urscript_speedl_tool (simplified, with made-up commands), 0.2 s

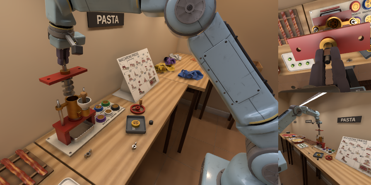R -249 165 488, -23 96 14, 49 -1 87, 9. Base. Camera 528, 3 48 87, 100 -7 0

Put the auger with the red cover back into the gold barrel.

speedl(in_tool([0.038, 0.075, 0.085, 0.00, 0.00, 0.00]), a=5)
rq_move(255)
set_base([0.000, 0.000, 0.00])
